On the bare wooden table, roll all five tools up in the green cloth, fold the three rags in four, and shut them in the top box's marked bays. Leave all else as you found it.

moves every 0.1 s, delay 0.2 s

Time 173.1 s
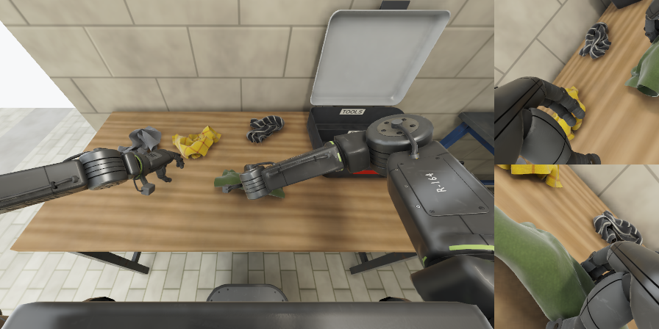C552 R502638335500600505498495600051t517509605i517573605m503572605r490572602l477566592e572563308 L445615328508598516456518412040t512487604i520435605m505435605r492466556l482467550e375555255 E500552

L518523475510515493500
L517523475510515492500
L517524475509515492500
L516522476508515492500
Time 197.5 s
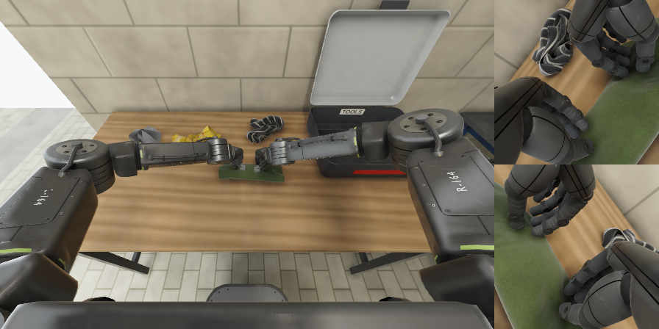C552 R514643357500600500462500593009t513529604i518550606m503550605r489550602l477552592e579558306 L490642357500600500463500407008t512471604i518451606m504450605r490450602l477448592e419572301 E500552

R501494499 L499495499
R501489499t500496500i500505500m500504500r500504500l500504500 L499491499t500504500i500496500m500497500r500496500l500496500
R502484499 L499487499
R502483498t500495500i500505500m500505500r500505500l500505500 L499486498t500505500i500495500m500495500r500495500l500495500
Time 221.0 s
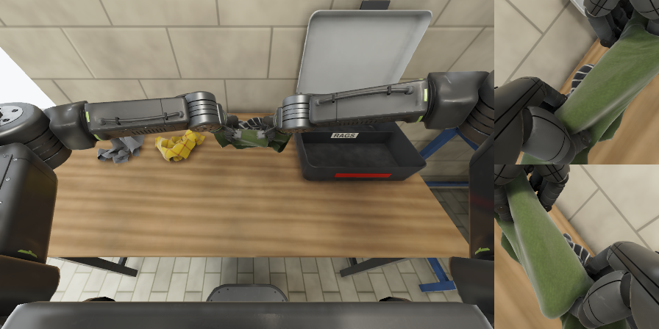C552 R516602352498600505472495596002t515537602i516554604m504548604r490549602l477550592e590534299 L488602353501600505467505406001t515464601i517449604m504451603r489452603l477452592e409552300 E500552

B500497500
R500499498500500500500 B501496500
B501494500
B501494500
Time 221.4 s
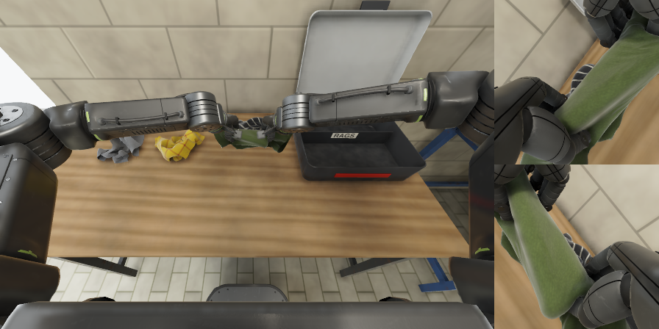C552 R517602352499600505472495596002t515537602i516554604m504548604r490549602l477550592e590534299 L488602353501600505467505406001t515464601i517449604m504451603r489452603l477452592e410552300 E500552

Li500515495 B502493500
B502492500
B502491500
B502490500
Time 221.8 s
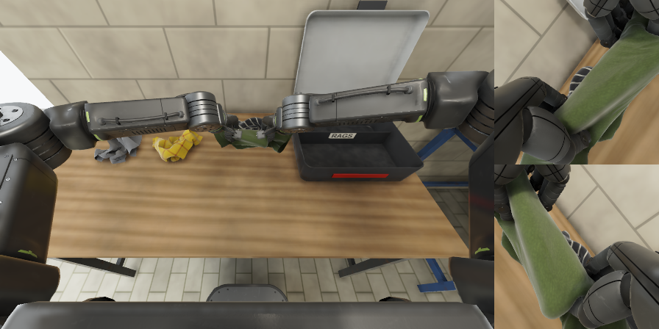C552 R516602352498600505472495596002t515537602i516554604m504548604r490549602l477550592e590534299 L488602353501600505467505406001t515464601i517449604m504451603r489452603l477452592e409552300 E500552

Li500516494 B502490500
Lm500504499 B502490500
Lr500501500 B502489500
B502489500
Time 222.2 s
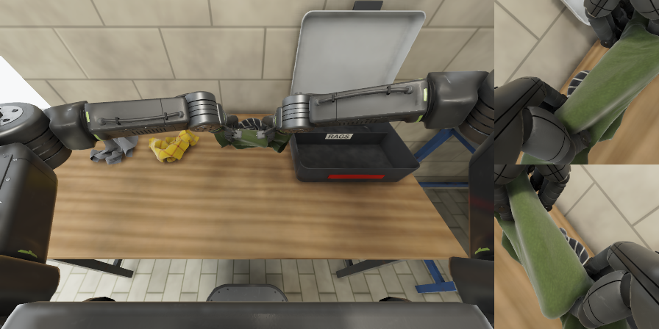C552 R516602352499600505472495596002t515537602i516554604m504548604r490549602l477550592e590534299 L488602353501600505467505406001t515464601i517449605m504451603r489452603l477452592e409552299 E500552

Lt501480490m500505498 B502490500
B502490500
Lr500501499 B502490500
B502491500
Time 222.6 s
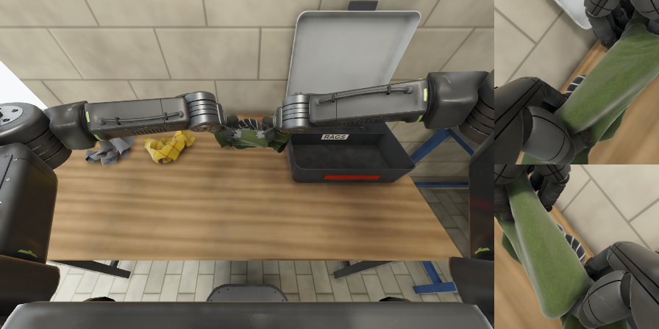C552 R516602352498600505472495596001t515537602i516554604m504548604r490549602l477550592e590534299 L488602353501600505467505406001t515464601i518449605m504452604r489453603l477452592e409552300 E500552

B502492500
Lr500501500 B502493500
B501494500
B501494500
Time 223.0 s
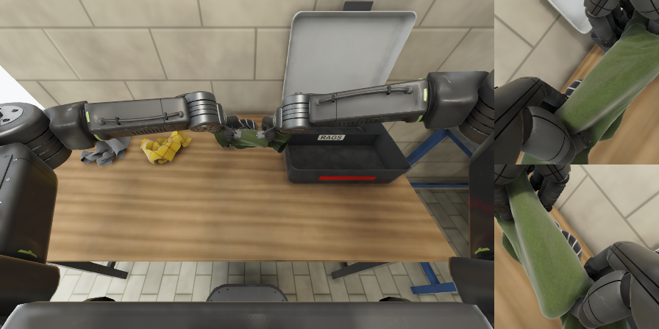C552 R516602352498600505472495596001t515537602i516554604m504548604r490549602l477550592e590534299 L488602353501600505467505406001t515464601i518449605m504452603r489453602l477452592e409552300 E500552

B501495500
hold
B500499500
hold
